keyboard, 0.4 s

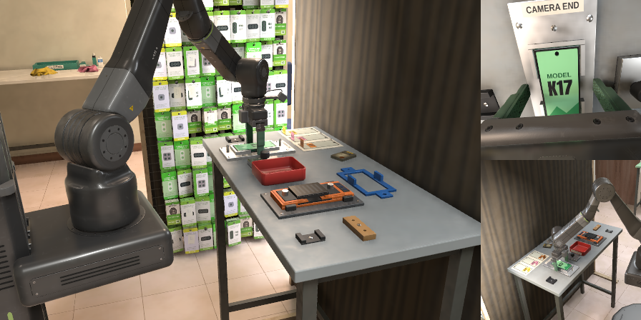R 33 416 1249, 0 100 0, 28 0 -96, 97. Base. Camera 439, -1 35 94, 100 3 0

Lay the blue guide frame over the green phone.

> d4 r28 s5 q1
